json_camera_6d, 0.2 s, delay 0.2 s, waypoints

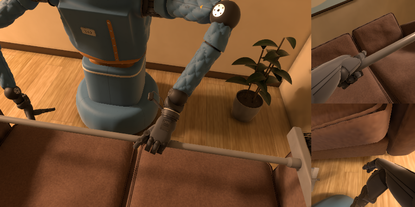R -555 88 1244, 75 20 64, -24 97 -2, 96, tips 17 -13 122, 29 106 123, 6 107 125, -18 107 121. L -24 169 827, -36 81 47, 17 -44 88, 0, tips 66 -96 78, 24 -38 74, 6 -38 67, -13 -36 59. Camera 1296, 6 -68 -73
{"right": {"position": [-0.555, 0.088, 1.244], "rotation": [0.622, 0.135, -0.772, -0.236, 0.971, -0.021], "gripper": 0.096, "thumb": [0.017, -0.013, 0.122], "index": [0.029, 0.106, 0.123], "middle": [0.006, 0.107, 0.125], "ring": [-0.018, 0.107, 0.121]}, "left": {"position": [-0.024, 0.169, 0.827], "rotation": [-0.918, -0.396, -0.024, 0.166, -0.437, 0.884], "gripper": 0.000, "thumb": [0.066, -0.096, 0.078], "index": [0.024, -0.038, 0.074], "middle": [0.006, -0.038, 0.067], "ring": [-0.013, -0.036, 0.059]}}

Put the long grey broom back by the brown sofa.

{"right": {"position": [-0.555, 0.088, 1.244], "rotation": [0.622, 0.135, -0.772, -0.236, 0.972, -0.021], "gripper": 0.096, "thumb": [0.017, -0.013, 0.122], "index": [0.029, 0.106, 0.124], "middle": [0.006, 0.107, 0.125], "ring": [-0.018, 0.107, 0.121]}, "left": {"position": [-0.023, 0.169, 0.827], "rotation": [-0.918, -0.395, -0.024, 0.165, -0.438, 0.884], "gripper": 0.000, "thumb": [0.066, -0.095, 0.079], "index": [0.027, -0.068, 0.090], "middle": [0.006, -0.073, 0.098], "ring": [-0.015, -0.070, 0.094]}}
